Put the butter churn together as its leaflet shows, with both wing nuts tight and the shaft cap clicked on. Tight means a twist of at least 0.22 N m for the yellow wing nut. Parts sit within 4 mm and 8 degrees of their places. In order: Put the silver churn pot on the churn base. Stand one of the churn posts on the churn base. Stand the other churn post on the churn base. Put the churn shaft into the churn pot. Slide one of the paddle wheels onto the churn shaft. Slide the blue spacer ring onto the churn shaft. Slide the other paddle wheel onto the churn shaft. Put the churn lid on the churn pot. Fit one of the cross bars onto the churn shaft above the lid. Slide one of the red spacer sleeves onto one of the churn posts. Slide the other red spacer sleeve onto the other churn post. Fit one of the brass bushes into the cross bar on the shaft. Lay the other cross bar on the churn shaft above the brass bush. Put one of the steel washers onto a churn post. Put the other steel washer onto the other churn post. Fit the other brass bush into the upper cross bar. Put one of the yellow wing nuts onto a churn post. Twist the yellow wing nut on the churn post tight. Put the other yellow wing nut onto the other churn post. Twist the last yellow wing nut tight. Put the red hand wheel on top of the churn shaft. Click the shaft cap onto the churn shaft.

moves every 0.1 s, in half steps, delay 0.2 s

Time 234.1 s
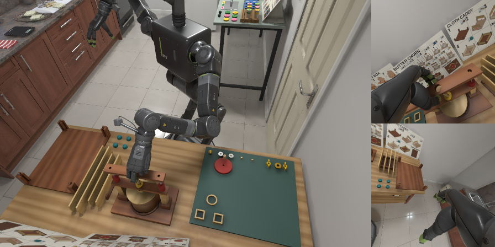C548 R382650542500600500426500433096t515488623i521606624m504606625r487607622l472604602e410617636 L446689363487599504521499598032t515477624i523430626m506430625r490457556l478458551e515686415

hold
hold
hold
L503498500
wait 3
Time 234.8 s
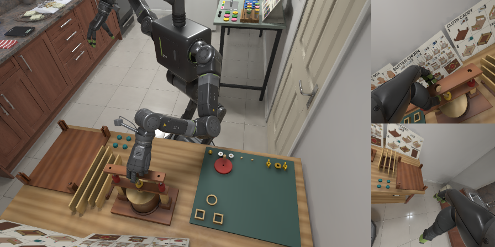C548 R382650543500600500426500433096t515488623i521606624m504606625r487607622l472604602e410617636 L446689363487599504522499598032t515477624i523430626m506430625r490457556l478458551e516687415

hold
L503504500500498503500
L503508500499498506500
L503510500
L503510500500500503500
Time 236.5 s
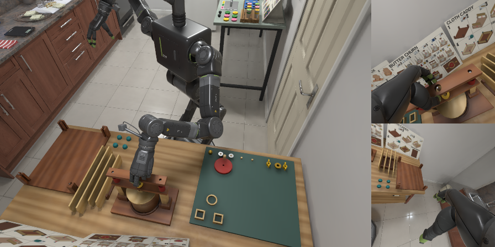C548 R382650543500600500426500433096t515488623i521606624m504606625r487607622l472604602e410617636 L447697363484599503521501598032t515477624i523431626m506430625r490457556l478458551e519691418

L500512500
L500512500
L500512500
L500510500
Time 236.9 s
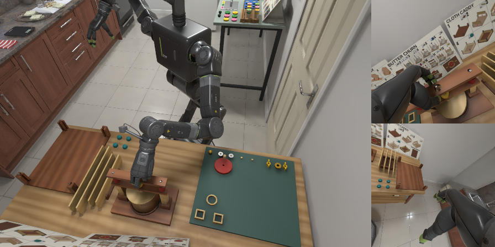C548 R382650543500600500426500433096t515488623i521606624m504606625r487607622l472604602e410617636 L447700363484599503521501598032t515477624i523431626m506430625r490457556l478458551e519692418

L500512500t500488497i500506498m500505499
L500498500
hold
hold
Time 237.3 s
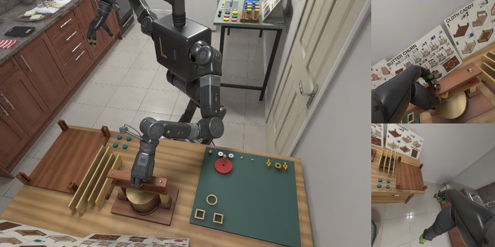C548 R382650543500600500426500433096t515488623i521606624m504606625r487607622l472604602e410617636 L447700363483599503521501598032t515477624i524430625m506430625r490457556l478458551e520693419

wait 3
Lt501486497i499507498m500507498
L502500499t501483496i499509498m500508497
L503502500501498502500
Lt501482496
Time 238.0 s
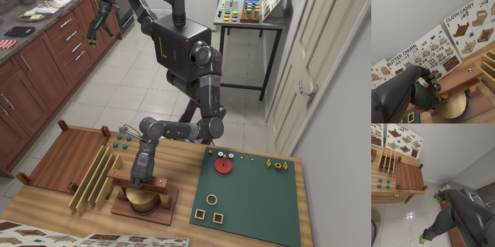C548 R382650543500600500426500433096t515488623i521606624m504606625r487607622l472604602e410617636 L447700363484599503521501598031t514477624i524431625m506430625r490457556l478458551e520693418

L502502503500498500500
L500502503
L497502502
L496502498500502500500
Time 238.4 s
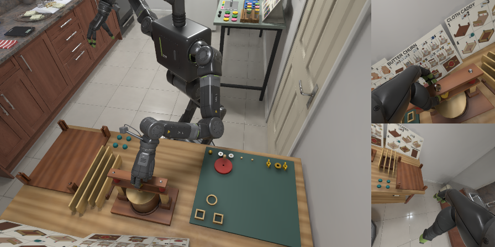C548 R382650543500600500426500433096t515488623i521606624m504606625r487607622l472604602e410617636 L447700363483599503520501598031t514476624i524431625m507430625r490457556l478458551e520693419

L497502495t502484496
L501502494500504500500
L502502496
L505502497
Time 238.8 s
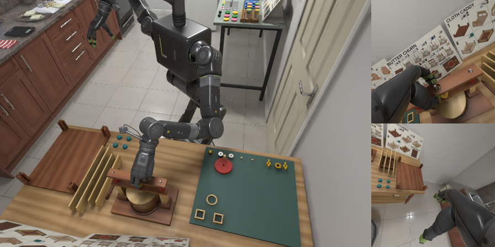C548 R382650543500600500426500433096t515488623i521606624m504606625r487607622l472604602e410617636 L446700363483599503521501598031t514477624i524431625m506430625r490457556l478458551e519693419

L504500499
L503500500
L500502503
hold
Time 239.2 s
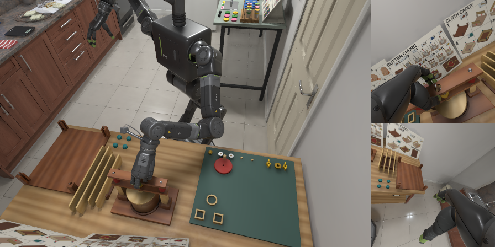C548 R382650543500600500426500433096t515488623i521606624m504606625r487607622l472604602e410617636 L447700363483599503522501598031t515477624i524431625m506431625r490457556l478458551e520693419

L497502500
L499500498500498500500
hold
hold
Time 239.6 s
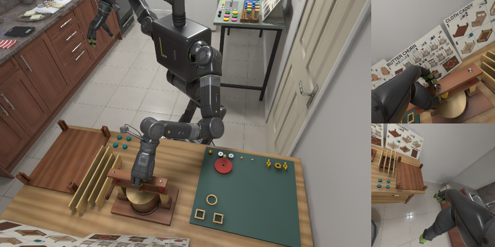C548 R382650543500600500426500433096t515488623i521606624m504606625r487607622l472604602e410617636 L447700363483599503521501598031t515477624i524431625m506430625r490457556l478458551e520693419

L499488498
L500474500
L500462500
L502458499
